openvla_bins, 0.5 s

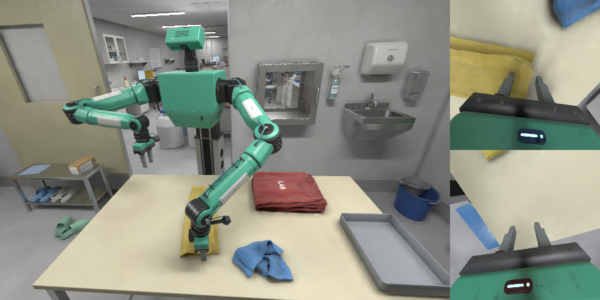R -389 65 1036, 4 91 42, -25 41 -88, 41. L -79 378 770, 2 85 52, 7 52 -85, 47. Base. Camera 679, -4 -91 -42

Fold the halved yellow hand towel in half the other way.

128 128 128 128 128 128 94 128 128 129 130 128 127 101 128 128 128
